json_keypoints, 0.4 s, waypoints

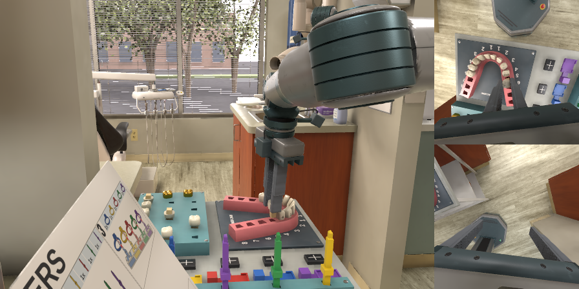R 477 -213 228, 0 0 -100, 0 -100 0, 128. L 470 307 45, 7 -8 -99, -73 68 -11, 20. Base. Camera 246 1055 374, 42 -87 -24, -90 -44 0
{"right": {"points": [477.1, -212.6, 347.8, 476.8, -138.6, 227.7, 476.8, -286.6, 227.8]}, "left": {"points": [460.8, 316.0, 164.0, 454.7, 320.5, 42.6, 484.3, 293.1, 46.8]}, "base": [0.0, 0.0, 0.000]}

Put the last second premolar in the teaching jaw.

{"right": {"points": [476.1, -213.3, 348.0, 476.0, -139.3, 228.0, 476.0, -287.3, 228.0]}, "left": {"points": [460.3, 316.2, 158.3, 456.8, 318.3, 37.2, 481.6, 295.3, 40.8]}, "base": [0.4, 0.1, -0.001]}
